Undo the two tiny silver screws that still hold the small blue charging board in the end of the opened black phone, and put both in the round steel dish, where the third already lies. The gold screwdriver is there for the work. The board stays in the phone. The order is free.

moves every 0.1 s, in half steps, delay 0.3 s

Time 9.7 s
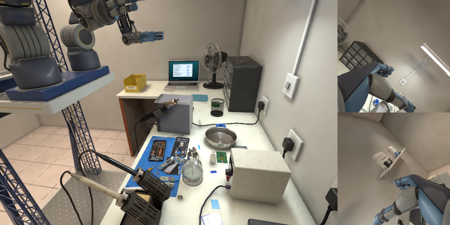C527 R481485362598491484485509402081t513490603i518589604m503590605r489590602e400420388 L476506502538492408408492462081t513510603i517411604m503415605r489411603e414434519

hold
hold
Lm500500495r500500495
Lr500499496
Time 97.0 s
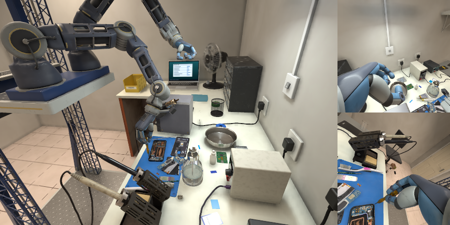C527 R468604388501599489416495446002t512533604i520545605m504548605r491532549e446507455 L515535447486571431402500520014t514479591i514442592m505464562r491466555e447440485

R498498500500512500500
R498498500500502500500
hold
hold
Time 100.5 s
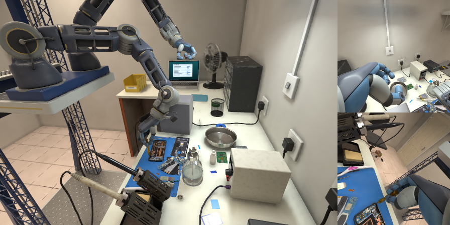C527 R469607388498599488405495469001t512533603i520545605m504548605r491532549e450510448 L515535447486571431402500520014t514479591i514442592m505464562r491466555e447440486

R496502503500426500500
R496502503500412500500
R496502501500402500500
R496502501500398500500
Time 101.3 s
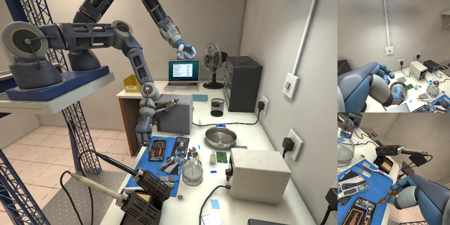C527 R469607388508599492469495405001t512533603i520545605m504548605r491532549e438504464 L515535447486571431402500520014t514479591i514442592m505464562r491466555e447440485

R496502501500398500500e536512456
R494502503502398500500
R492502503502398500500e527562462
R492502501502398500500e523574464
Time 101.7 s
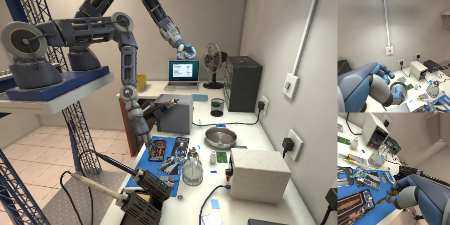C527 R469607388512599499543494410001t512533603i520546605m504548605r491532549e443498459 L515535447486571431402500520014t514479591i514442592m505464562r491466555e447440485

R494502499502398500500e520584459
R496502499502398500500
R495502497500398500500e510586456
R495502497500398500500e511570450
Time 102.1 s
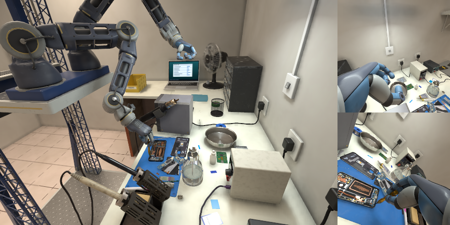C527 R468607389509599508596494473001t512533603i520546605m504548605r491532549e449513449 L515535447486571431402500520014t514479591i514442592m505464562r491466555e447440486

R494504499502398502500e528522427
R496504499502400502500e540478413
R497502496502400500500e538458416
R499502496500398500500e527462435
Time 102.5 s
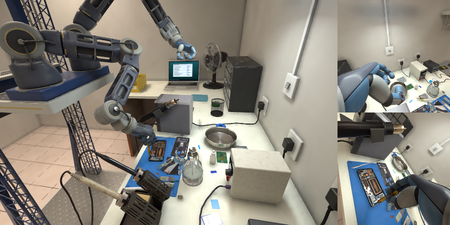C527 R468607389502599511592494538001t512533603i520546605m504548605r491532549e451525441 L515535447486571431402500520014t514479591i514442592m505464562r491466555e447440485

R500502498500396500500e514478460
R498502498500396500500e505492481
R500502498500398500500
R500502498500398500500
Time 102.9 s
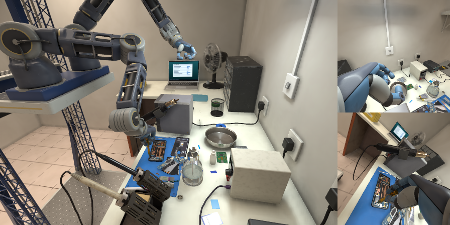C527 R468607388492599509533494594001t513533603i520546605m504548605r491532549e459517424 L515535447486571431402500520014t514479591i514442592m505464562r491466555e447440486

R500502500500398500500e490520528
R498502500500398500500e490506532
R500502500498400500500
R500502502498412500500
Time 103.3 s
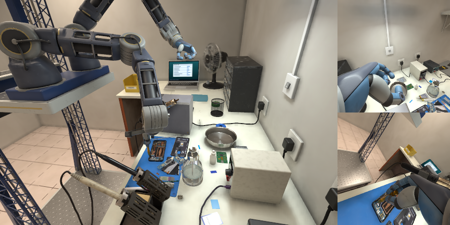C527 R468607388488599501459494591001t513533603i520546605m504548605r491532549e458520427 L515535447486571431402500520014t514479591i514442592m505464562r491466555e447440486

R498502502500424500500
R498502500500442500500
R498502500500458500500
R498502500500478500500
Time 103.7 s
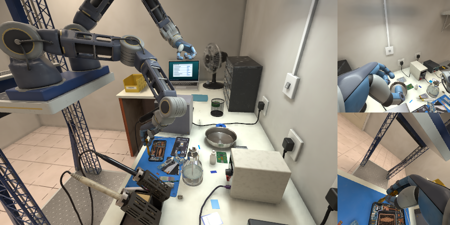C527 R469607388490599493411494545001t513533603i520546605m504548605r491532549e454521437 L515535447486571431402500520014t514479591i514442592m505464562r491466555e447440485

hold
hold
R498498498
R498496498
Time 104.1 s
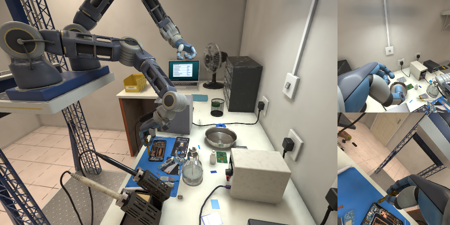C527 R469607388492599491402494521001t513533603i520546605m504548605r491532549e452522441 L515535447486571431402500520014t514479591i514442592m505464562r491466555e447440486

R498494500
R498490500500502500500
R498492500500518500500
R496494499500540500500e514494472
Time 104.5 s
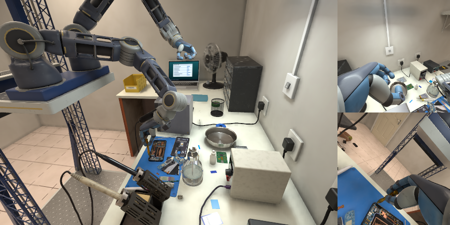C527 R469607388492599491402494521001t513533603i520546605m504548605r491532549e452522441 L515535447486571431402500520014t514479591i514442592m505464562r491466555e447440486

R496496499500564500500
R498496498500584500500
R498494498500600500500e525478436
R496496499500610500500
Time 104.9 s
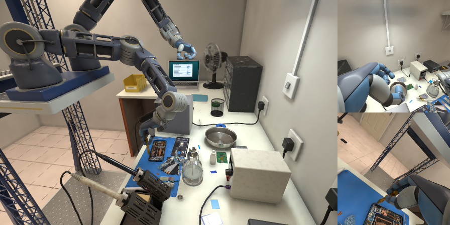C527 R468606388490599494412494547001t513533603i520546605m504548605r491532549e455520436 L515535447486571431402500520014t514479591i514442592m505464562r491466555e447440485

R496496499500614498500e517466449
R496496499500614498500
R496494501502614500500e510462468
R496494501502614500500
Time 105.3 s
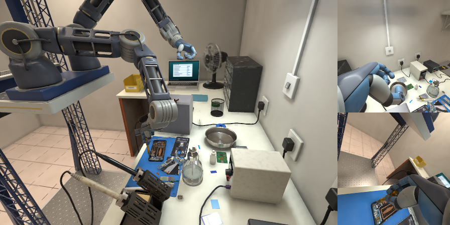C527 R468605388488599502473495596001t513533603i520546605m504548605r491532549e460513423 L515535447486571431402500520014t514479591i514442592m505464562r491466555e447440486

R496496501500614500500e504456485
R496496503500614500500
R496496503500614500500e498454500
R496494503500612500500e494460515
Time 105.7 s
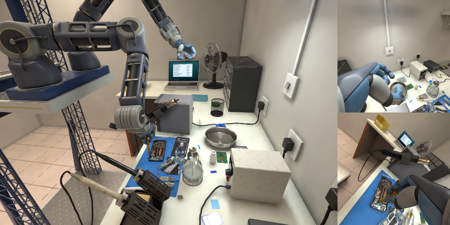C527 R468604388494599511556494583001t513533603i520546605m504548605r491532549e461504418 L515535447486571431402500520014t514479591i514442592m505464562r491466555e447440486

R498496502500598498500
R498496500498584498500
R498498500498564500500e491478523
R498498500500544500500
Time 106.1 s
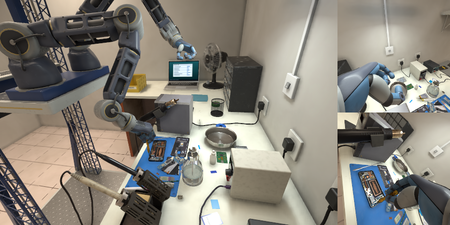C527 R468604389503599513597494524001t513533603i520546605m504548605r491532549e461497419 L515535447486571431402500520014t514479591i514442592m505464562r491466555e447440485

R500498500500524500500
hold
hold
hold
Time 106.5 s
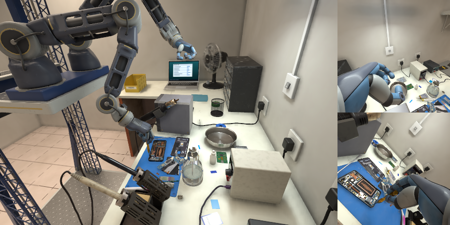C527 R468604389508599510598494481001t513533603i520546605m504548605r491532549e459491423 L515535447486571431402500520014t514479591i514442592m505464562r491466555e447440485

hold
Re498508512
R498500500e494520539
Re487536561
R498498500e480544574
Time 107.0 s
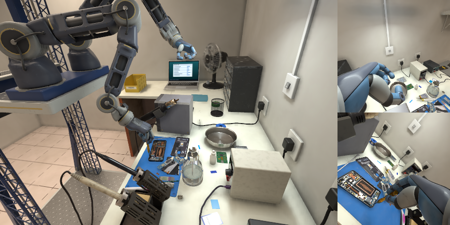C527 R468604389508599509598494480001t513533603i520546605m504548605r491532549e459491424 L515535447486571431402500520014t514479591i514442592m505464562r491466555e447440486

Re476550572
Re472554571
Re467560567
R498498500500502498500e464560562
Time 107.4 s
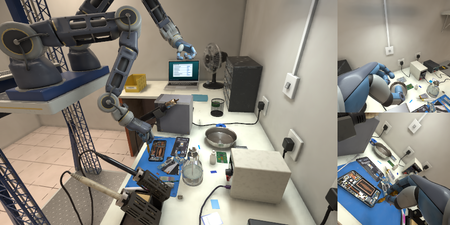C527 R468604389508599510598495480001t513533603i520546605m504548605r491532549e455500438 L515535447486571431402500520014t514479591i514442592m505464562r491466555e447440486

R498498500500516498500e472526546
R498500498498534500500
R496502499498556500500e484458529
R498500500500578500500e473454538
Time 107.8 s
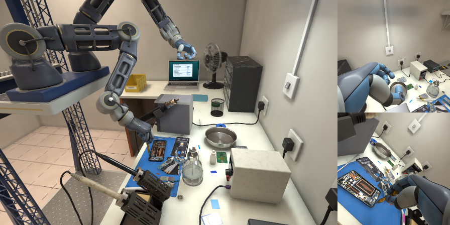C527 R468604389508599510598494479001t513533603i520546605m504548605r491532549e450509449 L515535447486571431402500520014t514479591i514442592m505464562r491466555e447440485

R498498500500594500500e468448541
R498498500498602500500
R496500499498606500500
R496500501500606502500
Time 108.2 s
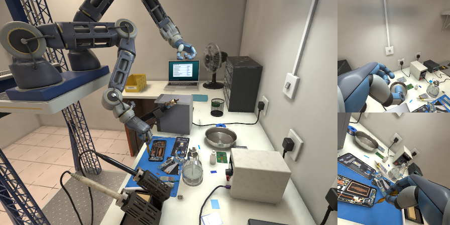C527 R468604389512599504576494436001t513533603i520546605m504548605r491532549e443500458 L515535447486571431402500520014t514479591i514442592m505464562r491466555e447440486

R496500501500606502500
R498500500500606502500e494534511
R500500500500608502500
R499498496500610500500
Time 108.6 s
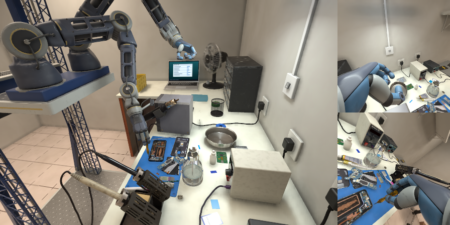C527 R468604388511599495508494401001t513533603i520546605m504548605r491532549e438498464 L515535447486571431402500520014t514479591i514442592m505464562r491466555e447440485

R497500496500602500500
R497498496500590502500
R497498496500572502500
R498498498502554500500
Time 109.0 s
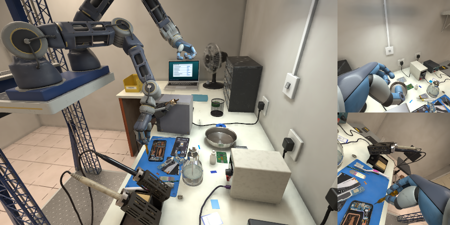C527 R467605388505599489441494419001t513533603i520546605m504548605r491532549e441504461 L515535447486571431402500520014t514479591i514442592m505464562r491466555e447440485

R498498498502534500500
L496498501
R498498498500502500500
R498498500
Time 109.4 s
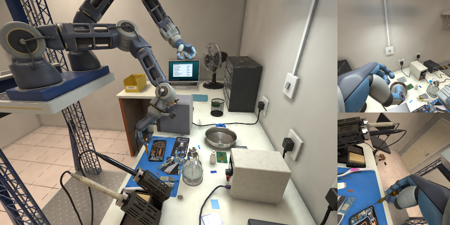C527 R467605387498599489406494466001t513533603i520546605m504548605r491532549e451506448 L515535447486571431402500520014t514479591i514442592m505464562r491466555e447440486

R498498500500500500500
R500498500
R502498502
R505502503
R505508503
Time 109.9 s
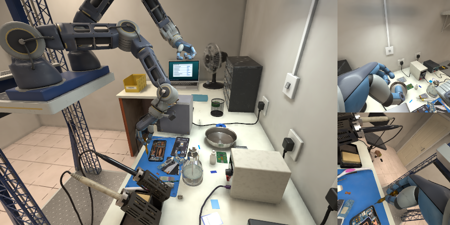C527 R467605387497599489405494469001t513533603i520546605m504548605r491532549e451506447 L515535447486571431402500520014t514479591i514442592m505464562r491466555e447440486

R502510502 L498498498
R500506500
R500502500
hold
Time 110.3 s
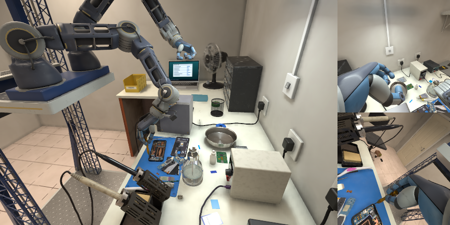C527 R468606388497599489405494469001t513533603i520546605m504548605r491532549e451508447 L515535447486571431402500520014t514479591i514442592m505464562r491466555e447440486

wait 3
R496498501
R496500501
R498502500
L498498500
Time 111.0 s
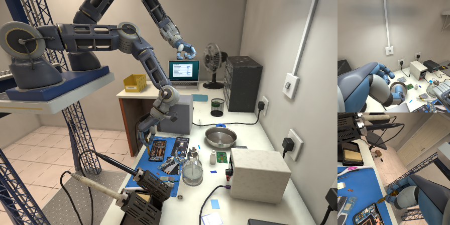C527 R469607388497599489405494469001t513533603i520546605m504548605r491532549e451508447 L515535447486571431402500520014t514479591i514442592m505464562r491466555e447440486

R498502500
hold
R498502500
hold
hold
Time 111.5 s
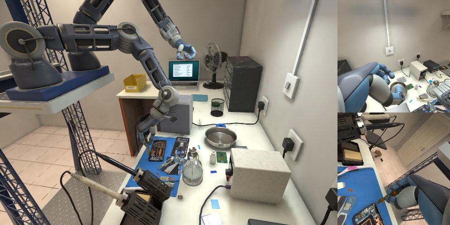C527 R469607388497599489405494469001t513533603i520546605m504548605r491532549e451508447 L515535447486571431402500520014t514479591i514442592m505464562r491466555e447440486

R498498498
R498496498
R500494500
hold
R500500500
hold
R498502500
